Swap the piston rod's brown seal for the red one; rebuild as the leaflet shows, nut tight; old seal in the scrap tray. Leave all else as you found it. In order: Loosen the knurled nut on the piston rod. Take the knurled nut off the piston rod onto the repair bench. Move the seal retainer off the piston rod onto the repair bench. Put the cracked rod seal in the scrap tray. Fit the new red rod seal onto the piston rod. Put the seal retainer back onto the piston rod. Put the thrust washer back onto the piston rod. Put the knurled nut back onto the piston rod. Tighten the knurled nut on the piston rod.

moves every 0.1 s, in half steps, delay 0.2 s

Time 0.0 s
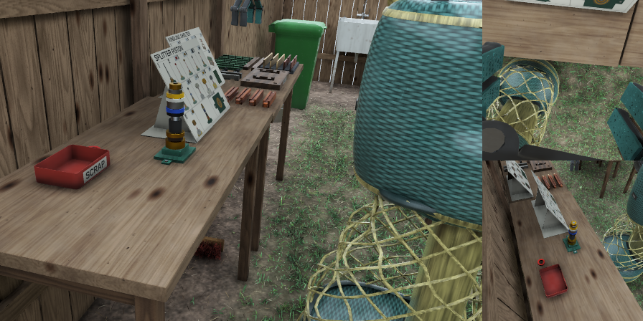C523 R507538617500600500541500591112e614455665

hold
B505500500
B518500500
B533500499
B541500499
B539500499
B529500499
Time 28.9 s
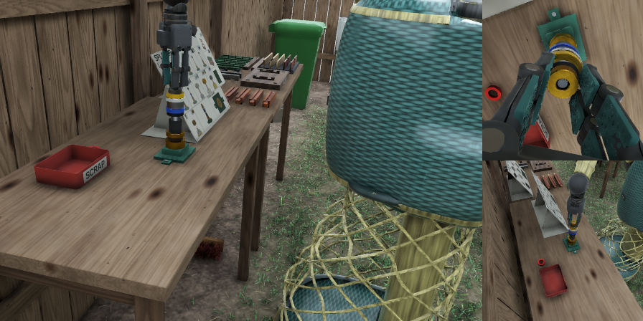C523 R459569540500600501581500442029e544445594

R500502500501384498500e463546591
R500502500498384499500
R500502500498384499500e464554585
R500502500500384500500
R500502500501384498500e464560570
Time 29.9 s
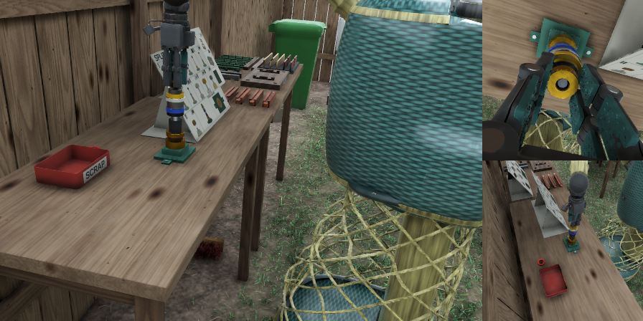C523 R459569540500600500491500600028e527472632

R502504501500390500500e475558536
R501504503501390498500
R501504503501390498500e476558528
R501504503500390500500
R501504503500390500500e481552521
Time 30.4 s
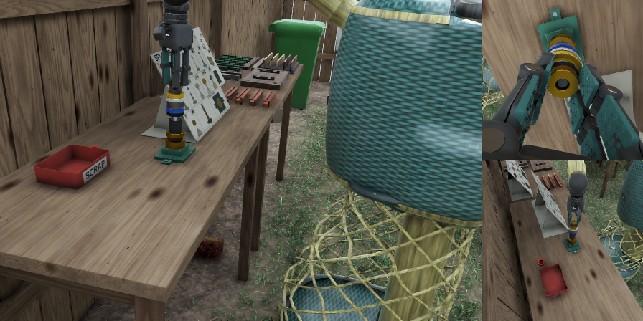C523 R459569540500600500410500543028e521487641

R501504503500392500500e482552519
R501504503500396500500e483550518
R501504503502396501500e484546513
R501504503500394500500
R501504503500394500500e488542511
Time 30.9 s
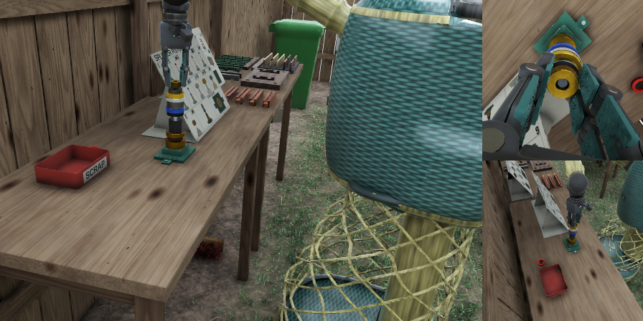C523 R459569540500600499411500455028e516500646

R501504503500396500500e488544511
R501504503500394500500e487544508
R501504503500394500500e488540507
R501504503500396500500e489538505
R501504503500396500500e489538505
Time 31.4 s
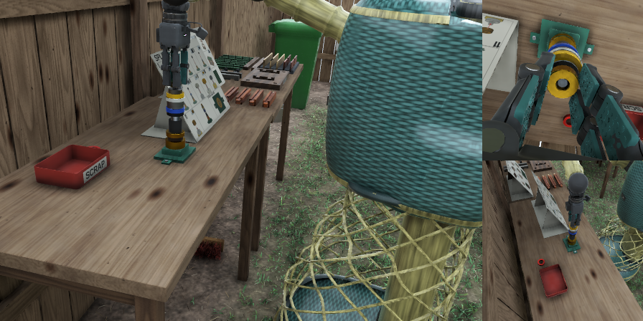C523 R459569540500600499499499400028e513510648

R501504503500394500500e491534503
R501504503500394500500e492532504
R501506503502418501513
R501506503500460500500
hold
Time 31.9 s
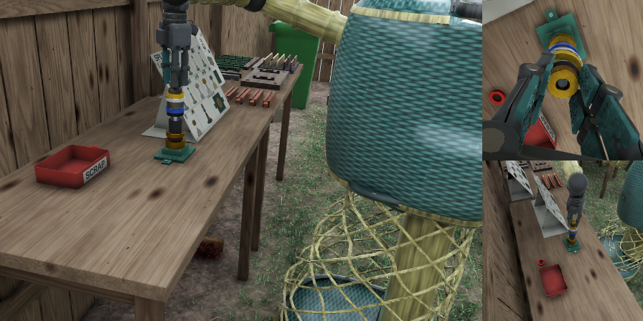C523 R459569540500600500579500438033e511518649

R501498498
hold
hold
hold
R500500500502544501500e501492498
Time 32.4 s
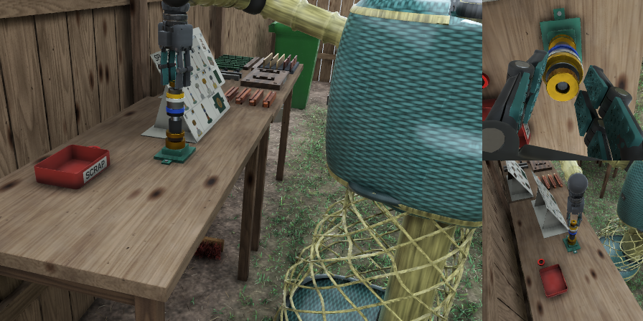C523 R459569540500600500582500442041e511518649

R500500500502588501500e503480495
R501498498500602500500
R500498500500604500500e508470496
R500498500500604500500
R500502500500602500500e509468497
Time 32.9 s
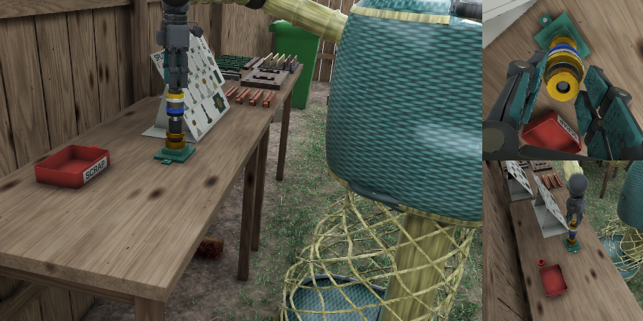C523 R459569540500600500522500403041e513512648

R500498500499604502500e511468498
R500500500500604500500
R500498500500602500500e511462491
R501498498500602500500e510466492
R500500500499604502500e513464492
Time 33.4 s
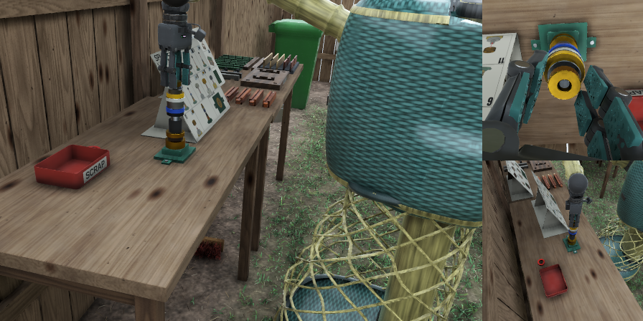C523 R459569540500600500424500434041e516502647

R500500500500604500500
R500498500500604500500e515458486
R499496497500606500500
R500500500500608500500e517454482
R500500500500608500500e518454481
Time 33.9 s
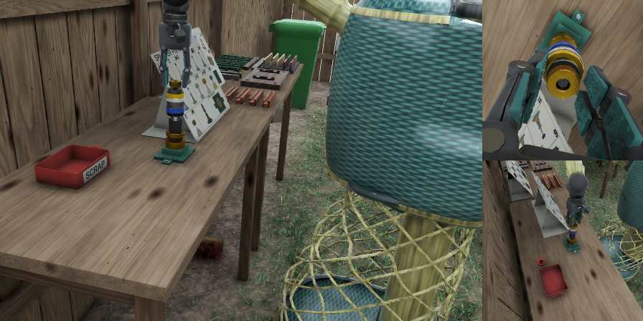C523 R459569540500600500402500519041e520491643

R500500500500608500500e519452476
R500498500500608500500e521448473
R501498498500608500500e523448470
R501498498500610500500e524446465
R500498500500612500500e525444459
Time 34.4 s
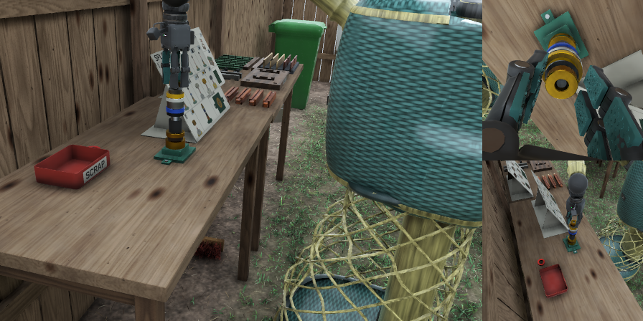C523 R459569540500600500466500594041e525477636

R500498500500612500500e528444456
R500498500500612500500e529444450
R501498498500612500500e529444443
R501498498500614500500e532444439
R501498498500614500500e532446432
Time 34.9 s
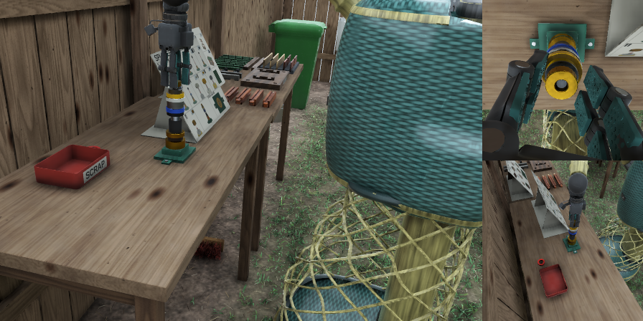C523 R459569540500600500574500567041e532462622

R500498500500614500500e532450428
R500500500500614500500e533454423
R500500500500614500500e535458417
R501498498500614500500e535462413
R501498498502614501500e535466410
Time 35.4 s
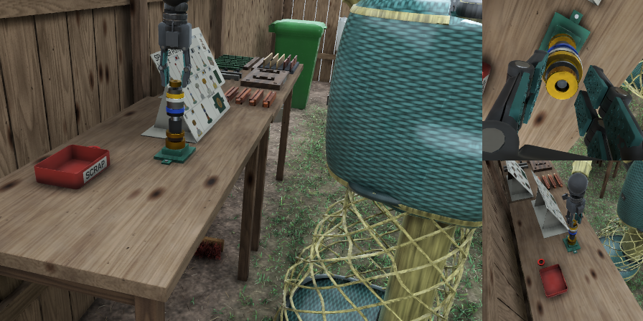C523 R459569541501600500597499475041e541448602

R500498500502586501480
R500500500500540500500
R499500502
R500500500500500500500
hold
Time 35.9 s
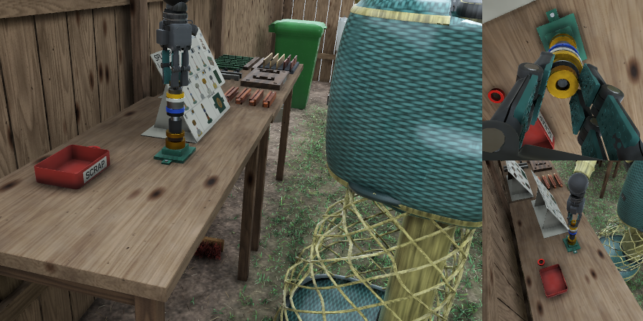C523 R459569540500600500564500423029e547443587

hold
R500500500500498500490
hold
hold
hold
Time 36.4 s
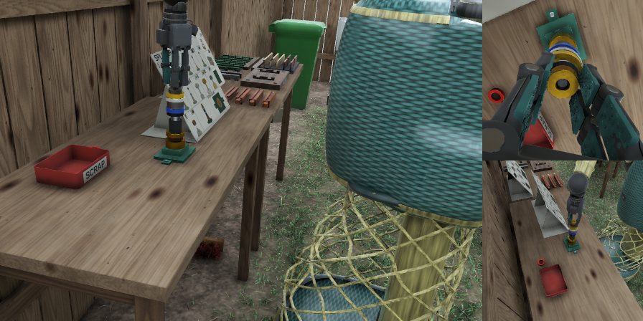C523 R459569540500600500564500424029e547443587

hold
R500500500500452500500
R500500500500404500500e472526580
R500500500500386500500e464536596
R500502500500384500500
R500502500498386499500e463546591
R500502500498386499500e462552588
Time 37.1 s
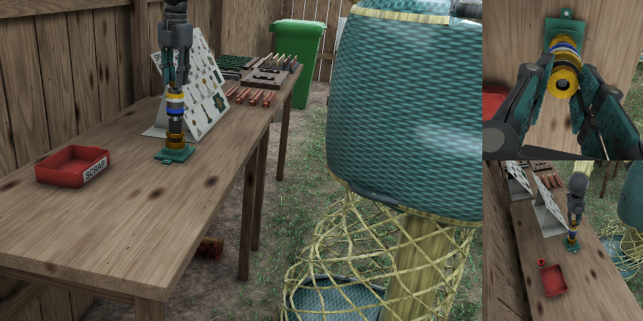C523 R459569540500600501598500481029e540449605

R500502500498384499500e464556582
R500502500500384500500e464560575
R500502500500386500500
R500502500499386497500e468562561
R500502500501384498500e468566558
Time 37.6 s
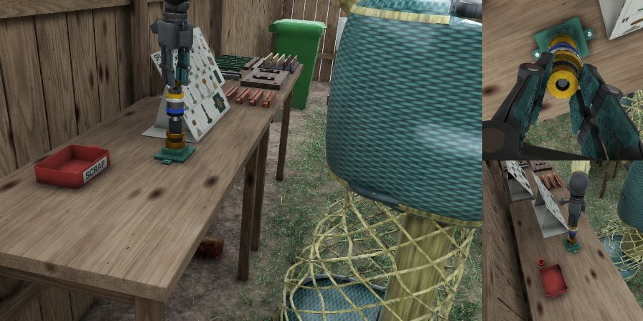C523 R459569540499600501562500579029e531463625

R501502503501386498500
R501502503501388498500e472560544
R501504503501390498500
R501504503501390498500e476556532
R501504503501392498500
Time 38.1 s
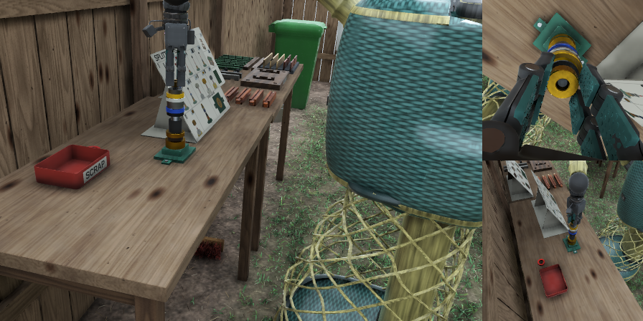C523 R459568540499600500451500587029e524479637

R501504503501390498500e479556527
R501504503500390500500
R501504503500392500500e481552521
R501504503501396498500e482550516
R501504503501396498500e483548515
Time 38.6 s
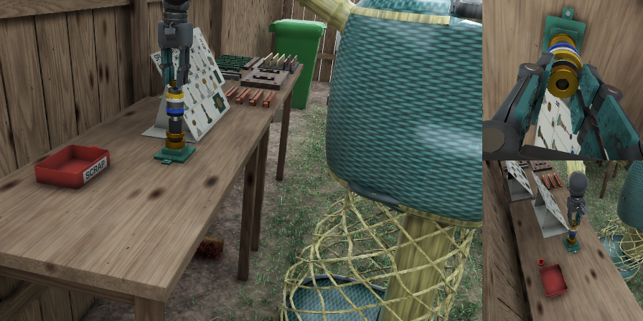C523 R459568540499600500401500512029e519493644

R501504503500396500500
R501504503500396500500e486542510
R501504503501398498500e486544510
R501502503501396498500e487542508
R501502503500396500500e488540507
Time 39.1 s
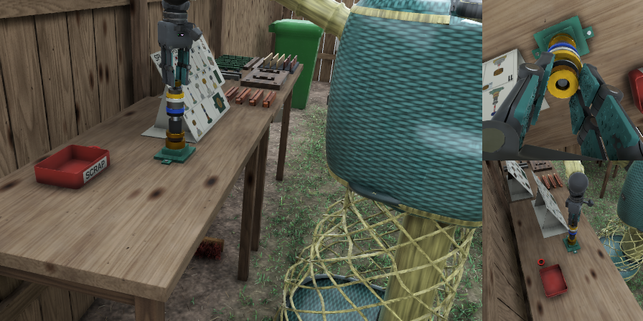C523 R459568540500600499443500418029e515505647

R501500503500396500500
R501500503501396498500e491532503
R501500503502396501500e489536502
R501498503500396500500e491534503
R502498501501396498500e492528502
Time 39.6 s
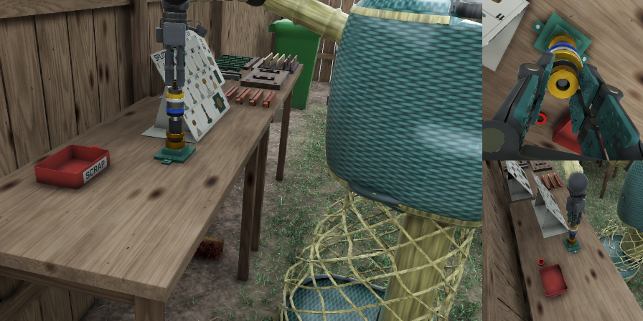C523 R459568540500600500538500408029e512515649

R502498501503420499500
R502498501502462501500
hold
hold
hold
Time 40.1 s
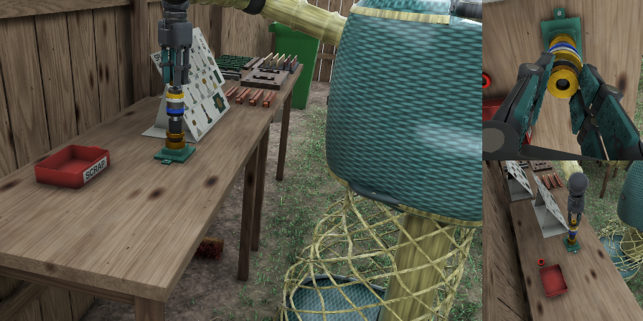C523 R459568540500600500582500443029e511518649

R502488501501502498500
R503476502501506498500e503490499
R513472502500516500500e507486504
R526480501500528500500e510482507
R534494499500544500500e512482511
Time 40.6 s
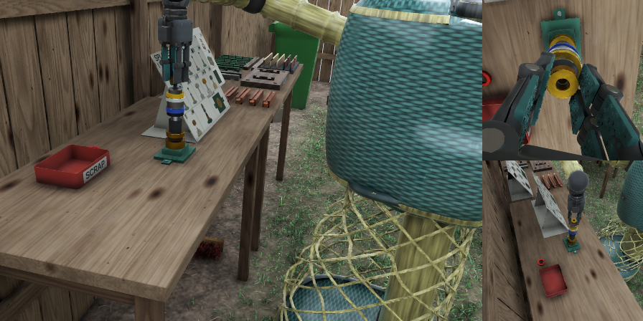C523 R460564541500600500579500438029e512516649

R539510500500560500500e514480512
R540518501500578500500e516478516
R540524501498590499500e517478514
R540528501498594499500e517478511
R540530501500596500500e517476511
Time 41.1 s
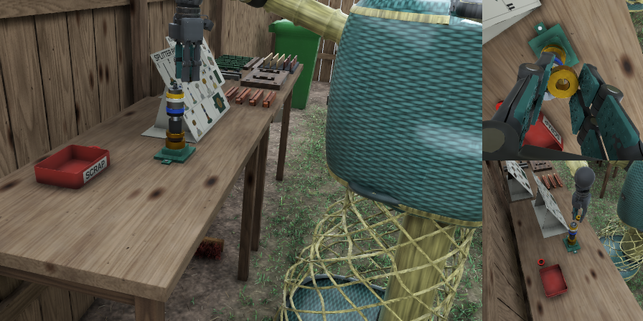C523 R470566541500600500536500407029e516511653

R536532500500596500500e514474507
R533534501500598500500e514474505
R529538500498598499500e512476501
R526540501498596499500e510478500
R523542501500596500500e508478496
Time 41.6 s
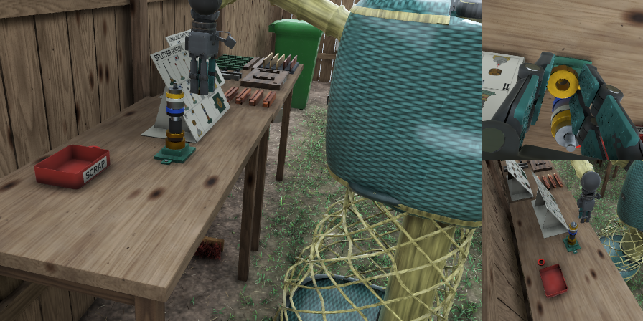C523 R480577541500600500440500420029e520504654

R520544499500596500500e504480493
R517544500500596500500e502480489
R514544500500596500500e502480487
R514548500500596500500e501480484
R512546501500596500500e500480483
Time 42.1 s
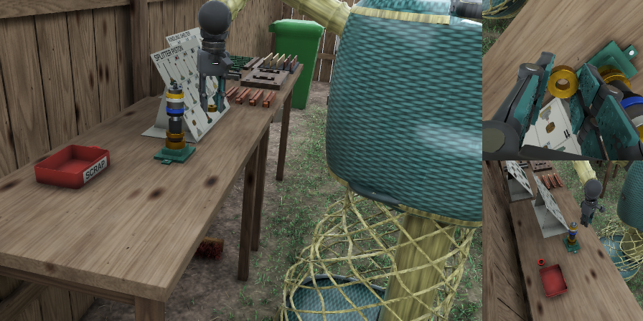C523 R485588541500600500401500490029e521498652

R510546500500596500500e496482481
R508548498500596500500e494482477
R507548500499598502500e495482475
R504548501499596502500e494484474
R504548501500588500500e490490472
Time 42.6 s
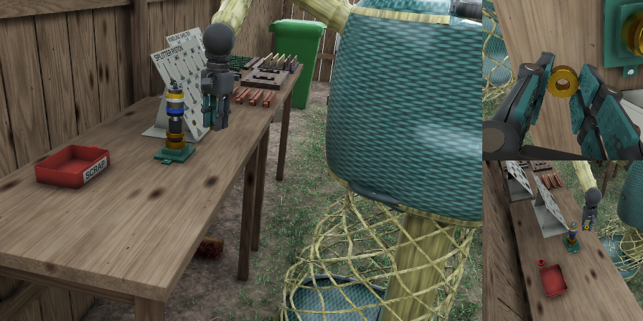C523 R488601541500600500431500573029e520493646

R503548499500576500500e488496472
R503554499500556500500e484506474
R502556501500534500500e481516478
R500544500500516500500e485518487
R500526500
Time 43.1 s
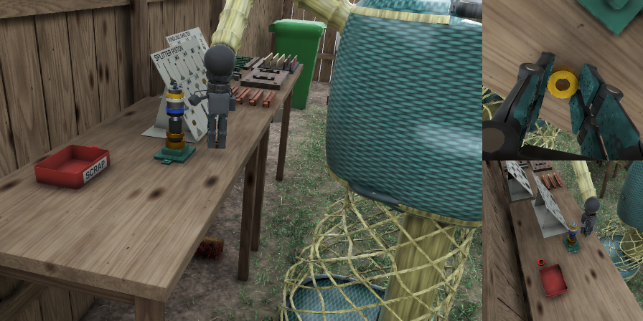C523 R489616542500600500494500600029e516494639

R500512500
hold
hold
R500504500
R502502501500500500521
R502500501
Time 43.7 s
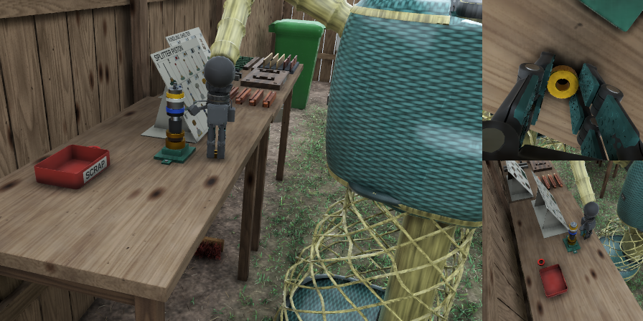C523 R489620542500600500498500600029e515495638

R500500500
hold
R500498500500498500526
R500488500
R497476501499500504500
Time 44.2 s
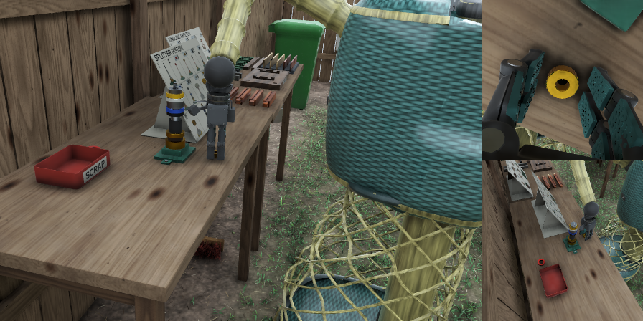C523 R489620542500600500498500600062e515495638

R490464500499500519500e520462499
R481456499499500533500e530440489
R468452497499500548500e534428475
R456454497499500558500e530434467
R448462498500500560500e515462474
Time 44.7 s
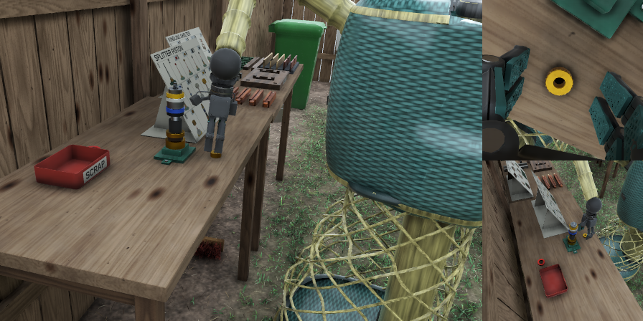C523 R486612542482598500498500600076e521482636

R443472498498500559500e497494483
R442480497498500557500e481520489
R443486498497500554500e471536490
R442492497499500540500e472536491
R439496497499500523500e480528494
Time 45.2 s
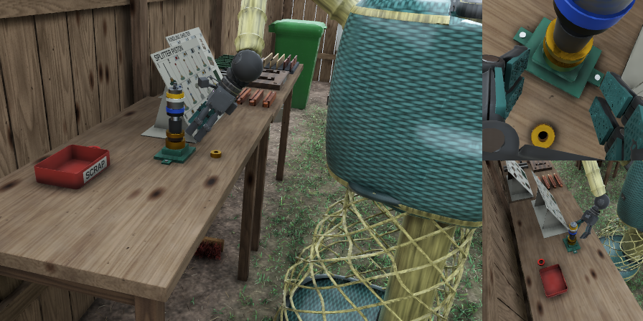C523 R471604541434575499498500600076e520481631

R448500498500500510500e488516497
R467500499
R484500499
hold
hold
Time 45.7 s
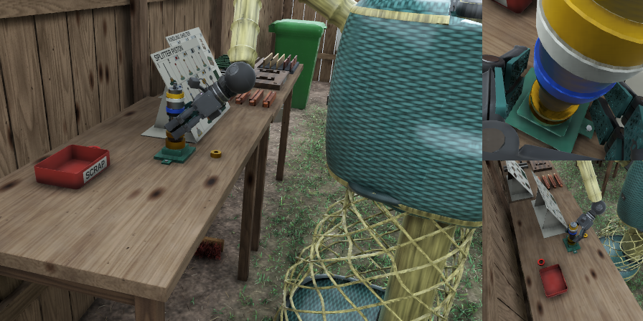C523 R459603541423564498498500600076e517485630

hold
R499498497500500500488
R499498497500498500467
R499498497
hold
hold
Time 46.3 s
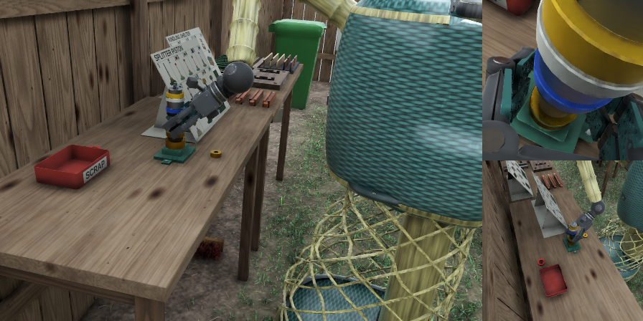C523 R458603540423564497497500600052e517485630

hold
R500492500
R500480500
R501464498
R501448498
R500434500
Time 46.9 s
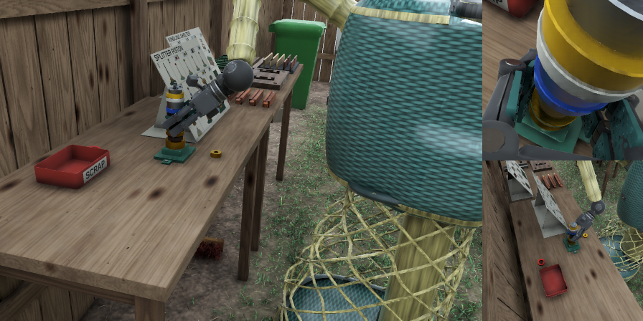C523 R458600540423564497497500600052e519482631

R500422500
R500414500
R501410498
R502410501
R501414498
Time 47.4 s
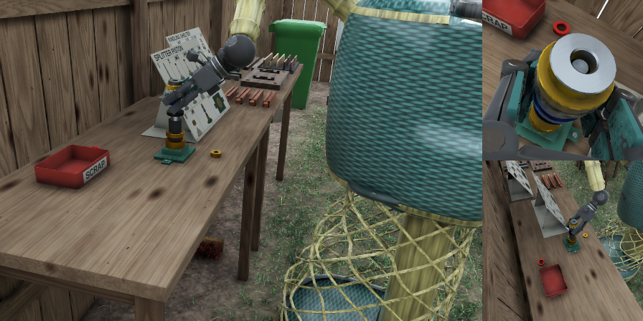C523 R458580540423564498497500600049e532467633

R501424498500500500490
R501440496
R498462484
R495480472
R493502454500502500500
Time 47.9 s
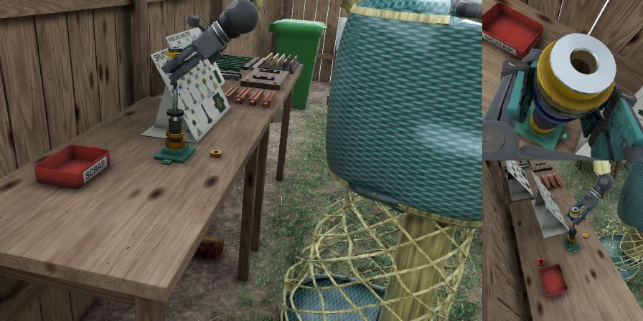C523 R458560539423564497497500600048e542457633

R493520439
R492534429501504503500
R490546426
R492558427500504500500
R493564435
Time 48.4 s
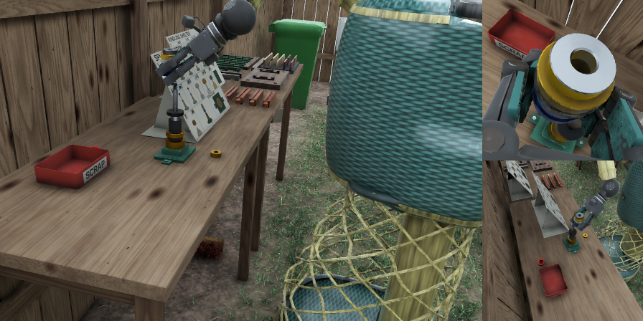C523 R456565524423564500499500600048e532459615

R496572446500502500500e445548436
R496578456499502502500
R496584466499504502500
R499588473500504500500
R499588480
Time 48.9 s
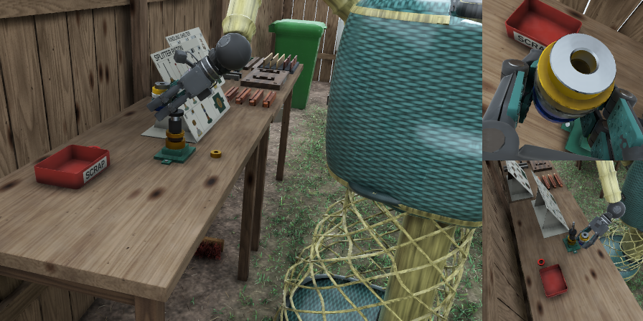C523 R454585509423564502503500600048e517472596

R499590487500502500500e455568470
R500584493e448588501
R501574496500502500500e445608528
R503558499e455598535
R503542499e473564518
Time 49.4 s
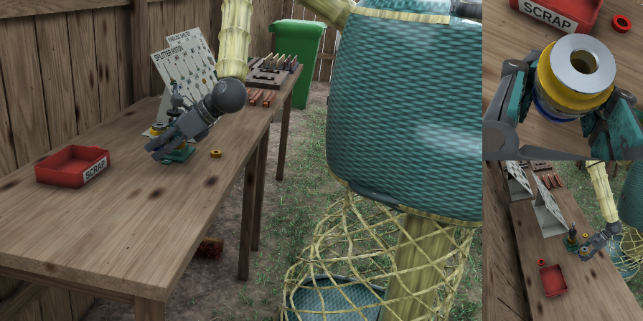C523 R453611505423564504506500600048e504494592

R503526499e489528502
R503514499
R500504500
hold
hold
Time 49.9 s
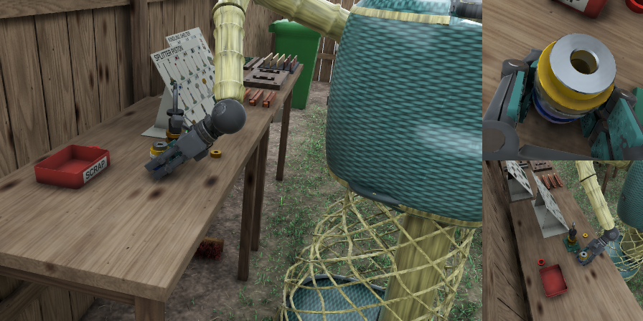C523 R454618504423564504506500600048e500504594

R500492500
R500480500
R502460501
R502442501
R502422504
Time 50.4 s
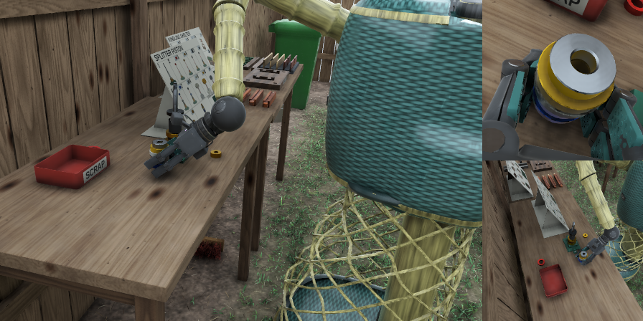C523 R454614505423564504506500600048e501500595

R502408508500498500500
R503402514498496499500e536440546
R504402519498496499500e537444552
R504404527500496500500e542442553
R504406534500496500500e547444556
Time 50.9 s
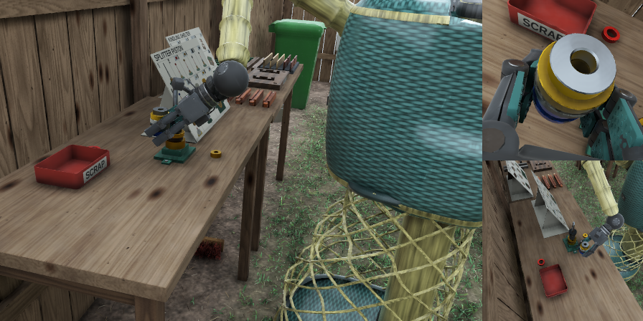C523 R454588508423564502503501600048e510485605

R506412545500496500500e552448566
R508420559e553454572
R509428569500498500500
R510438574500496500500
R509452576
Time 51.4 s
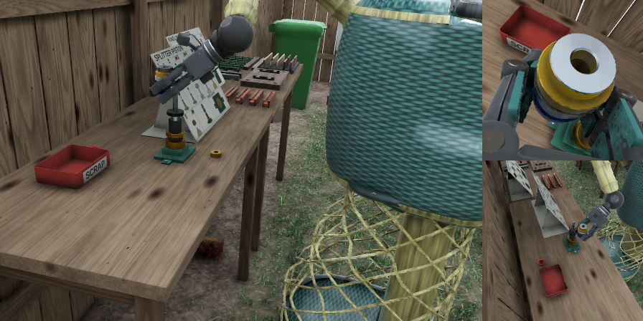C523 R456567521423564500500500600048e524471624

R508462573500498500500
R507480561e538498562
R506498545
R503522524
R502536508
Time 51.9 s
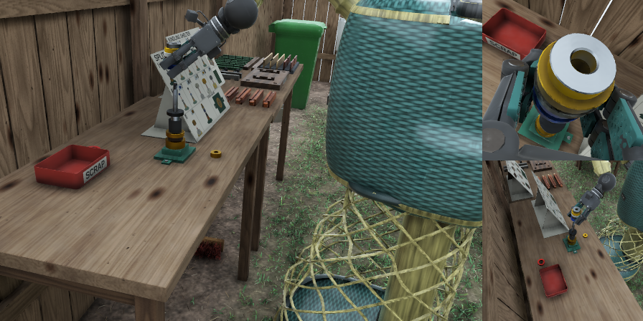C523 R458561540423564498498501600048e536468642

R500534500
R500522500
R502508501
hold
hold
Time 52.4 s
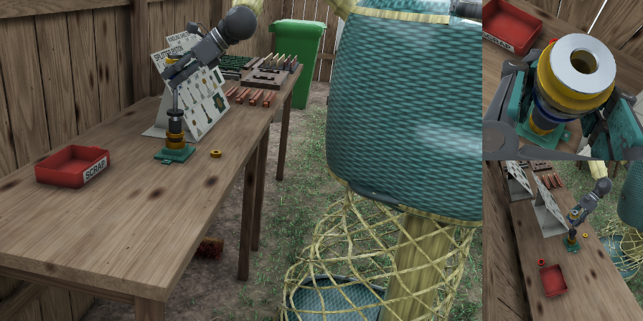C523 R458567540423564498498500600048e533472642

hold
R501500498
R502504497
R501508498
R501510498
R503510499
R503508499
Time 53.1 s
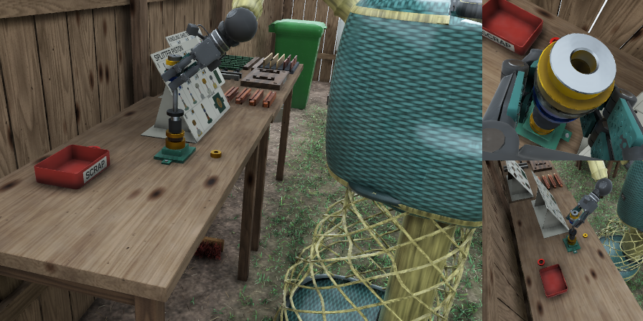C523 R458569540423564498498500600048e532473642

R500508500
R500510500
R501510498
R501508498
R501508498
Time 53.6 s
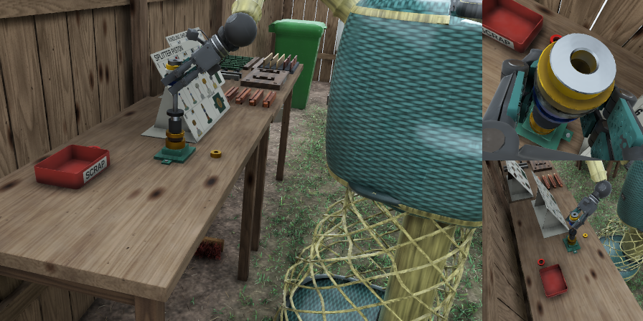C523 R458572540423564498498500600048e530474641

R502510501
R502510501
R500508500
R501508498e493512503
R501510498
